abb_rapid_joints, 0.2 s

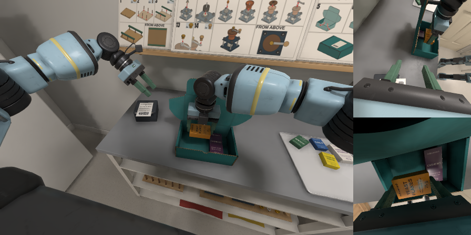R joints 120 6 -104 75 102 -80 62, 529 7 116, -1 -1 -100, 7 -100 1, 83. L joints 120 46 -94 70 133 -76 -66, 598 240 234, 3 -67 -74, -100 -6 2, 55. Torso joints 447. Base. Head 14 44. Camera 170 20 515, 70 17 -69, 24 -97 0
T_ROB_R: MoveAbsJ [120.0,6.0,-104.2,74.6,101.6,-80.1,62.4], vmax, fine, tool0;
T_ROB_R: g_MoveTo 83.0;
T_ROB_L: MoveAbsJ [120.0,46.5,-94.3,70.0,133.0,-75.9,-66.3], vmax, fine, tool0;
T_ROB_L: g_MoveTo 54.9;
Set_torso [447.2];
Set_base [0.0,0.0,0.0];
Set_head [13.8,43.6];

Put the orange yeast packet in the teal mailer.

T_ROB_R: MoveAbsJ [116.1,4.0,-105.3,72.4,98.8,-77.4,62.7], vmax, fine, tool0;
T_ROB_R: g_MoveTo 77.3;
Set_base [0.0,-0.1,0.0];
Set_head [13.7,43.6];
